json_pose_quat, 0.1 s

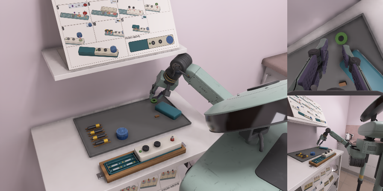R 697 -332 929, 52 -4 -85, -65 -67 -36, 28. Base. Camera 38 475 1611, 56 -62 -55, -73 -68 1
{"arm": {"position": [0.697, -0.332, 0.929], "rotation": [0.092, -0.877, 0.397, -0.255], "gripper": 0.028}, "base": [0.000, 0.000, 0.000]}

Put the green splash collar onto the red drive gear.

{"arm": {"position": [0.710, -0.345, 0.926], "rotation": [0.048, -0.922, 0.291, -0.249]}}
